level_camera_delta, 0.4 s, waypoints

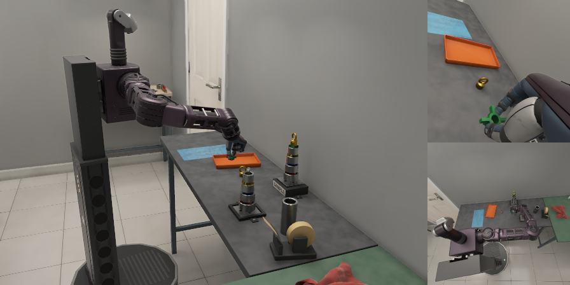R 70 516 1284, -11 99 8, 56 0 83, 4, tips 13 28 104, 13 53 105, 5 38 53, -8 36 47, -18 35 43. Base. Camera 1478, 0 34 94, 100 -1 0

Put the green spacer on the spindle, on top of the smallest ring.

R534460414500525500496t501512496i502487496m500500500r500500500l500500500 B500501500
